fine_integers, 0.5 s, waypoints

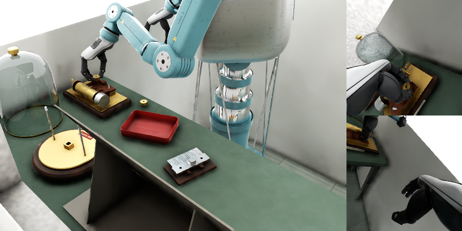R 323 -89 95, 0 0 -100, 100 0 0, 55, tips 15 12 124, 21 82 126, 4 82 125. L 469 194 71, 1 0 -100, -70 -72 0, 16, tips 15 -30 124, 24 -60 126, 6 -62 125. Base. Camera -24 1139 617, 19 -80 -57, -98 -22 -1
32304,-8900,9463,-22211,-22211,12,5476,1521,1213,12423,2109,8182,12562,417,8197,12536,46896,19445,7055,-29117,11777,-87,1567,1487,-3046,12389,2362,-6021,12555,568,-6203,12486,0,0,0

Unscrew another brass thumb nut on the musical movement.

32270,-8872,9473,-22213,-22212,12,5523,1528,1143,12440,2108,8282,12567,417,8218,12540,46766,19552,7899,-28897,12279,-32,1866,1499,-2932,12396,2378,-6142,12567,575,-6322,12504,-11,-36,1
